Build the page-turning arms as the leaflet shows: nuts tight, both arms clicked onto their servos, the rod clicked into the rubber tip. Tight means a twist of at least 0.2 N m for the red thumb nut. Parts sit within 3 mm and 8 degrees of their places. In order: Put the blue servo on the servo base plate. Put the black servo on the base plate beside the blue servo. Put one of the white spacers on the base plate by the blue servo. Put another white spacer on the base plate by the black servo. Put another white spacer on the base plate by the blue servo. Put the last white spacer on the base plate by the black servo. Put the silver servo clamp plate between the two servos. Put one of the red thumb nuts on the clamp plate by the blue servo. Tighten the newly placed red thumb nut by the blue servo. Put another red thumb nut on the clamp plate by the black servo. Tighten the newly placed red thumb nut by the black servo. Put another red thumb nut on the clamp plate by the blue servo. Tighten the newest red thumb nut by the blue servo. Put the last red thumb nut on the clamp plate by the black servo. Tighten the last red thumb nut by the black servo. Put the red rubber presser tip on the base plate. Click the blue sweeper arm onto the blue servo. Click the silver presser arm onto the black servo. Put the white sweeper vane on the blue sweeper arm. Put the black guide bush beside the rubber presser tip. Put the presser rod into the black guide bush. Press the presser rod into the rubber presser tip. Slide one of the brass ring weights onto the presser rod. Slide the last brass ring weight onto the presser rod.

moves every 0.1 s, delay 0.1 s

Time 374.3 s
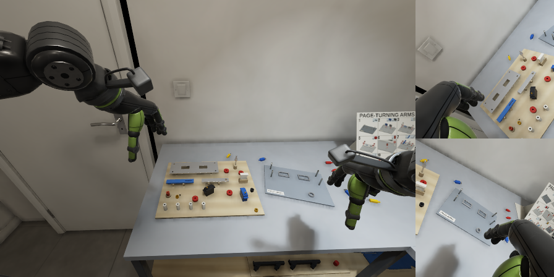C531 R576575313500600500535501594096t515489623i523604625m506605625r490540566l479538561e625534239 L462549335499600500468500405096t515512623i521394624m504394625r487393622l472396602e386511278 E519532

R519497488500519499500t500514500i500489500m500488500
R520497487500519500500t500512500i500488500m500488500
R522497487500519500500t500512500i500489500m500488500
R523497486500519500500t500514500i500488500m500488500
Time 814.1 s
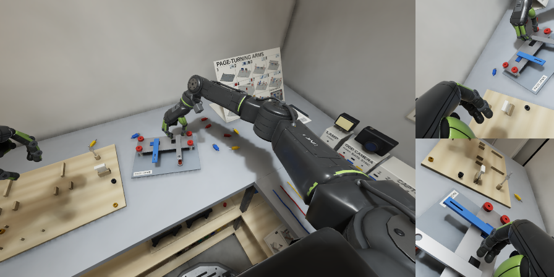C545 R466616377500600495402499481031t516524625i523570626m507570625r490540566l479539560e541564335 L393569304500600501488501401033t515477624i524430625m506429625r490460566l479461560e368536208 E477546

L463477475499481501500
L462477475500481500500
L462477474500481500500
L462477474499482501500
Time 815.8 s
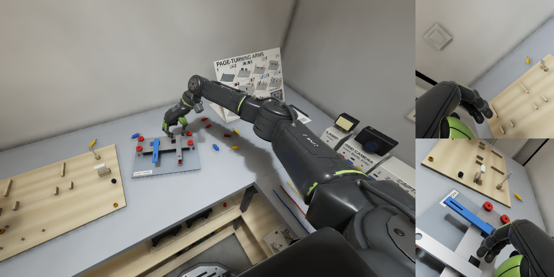C545 R466616378500600495402499481031t516524625i523570626m507570625r490540566l479539560e541564335 L362552283499600501540501408033t515477624i524430625m506429625r490460566l479461560e370540193 E477546

R508493500500513500500i500499500
R511493500501517500500
R511494499501518500500t500502500m499499500
R510495500501519500500t499501500
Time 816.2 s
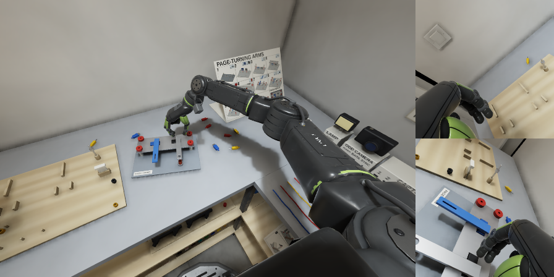C545 R468614378500600496400500497030t516524625i523569625m507570625r490540566l479539560e550564335 L362552283499600501540501408033t515477624i524430625m506429625r490460566l479461560e370540193 E477546

R509495500500519500500t500502500i500499500m500499500
R510496500500519500500t500501500
R511495500501519500500t500502500e518490499
R512495500501519500500t499500500m500499500
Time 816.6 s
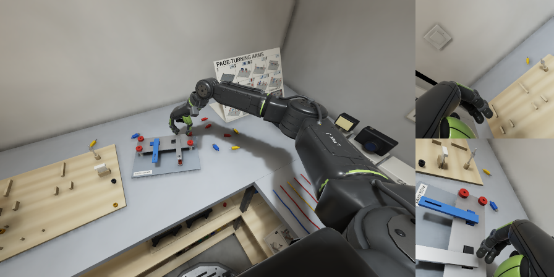C545 R472612378499600497403500526027t515526625i523568625m506568625r490540566l479539560e559562335 L362552283499600501540501408033t515477624i524430625m506429625r490460566l479461560e370540193 E477546

R512494500500519500500t500501500i500499500
R512495500500519500500
R512495500500519500500m500499500
R512495500500519500500
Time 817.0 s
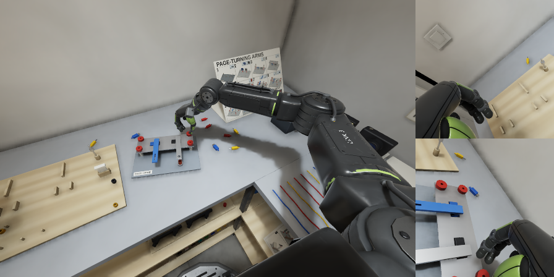C545 R477611378498600498415500552026t515527625i523567625m506568625r490540566l479539560e566558334 L362552283499600501540501408033t515477624i524430625m506429625r490460566l479461560e370540193 E477546

R511494500501519500500
R511495500501519499500
R510496500500518499500
R510496500500518499500e499495501
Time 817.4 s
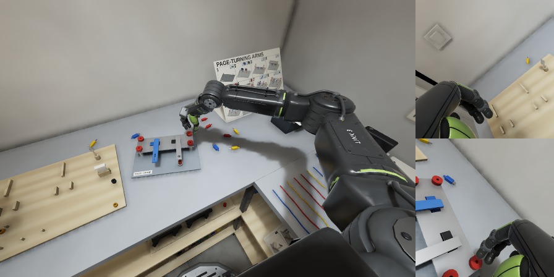C545 R481609379498600500433499574025t515527625i523567625m506567625r490540566l479539560e570557333 L362552283499600501540501408033t515477624i524430625m506429625r490460566l479461560e370540193 E477546

R510496500500519499500
R510495500500519500500
R509495499500518500500
R506497500500511499500
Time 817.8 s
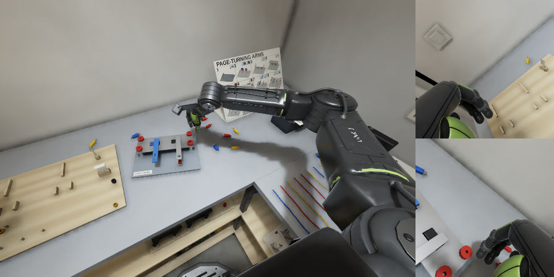C545 R485607379499600500457500590025t515527625i523567625m506567625r490540566l479539560e570555333 L362552283499600501540501408033t515477624i524430625m506429625r490460566l479461560e370540194 E477546

hold
R501499499500500500500
hold
hold
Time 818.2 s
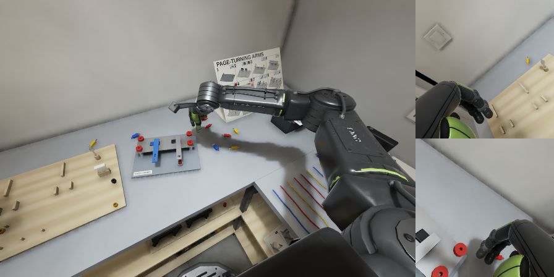C545 R487606379500600500466500594025t515527625i523567625m506567625r490540566l479539560e569555333 L362552283499600501540501408033t515477624i524430625m506429625r490460566l479461560e370540194 E477546

hold
B500505501
B500514503
R500499499 B500523506
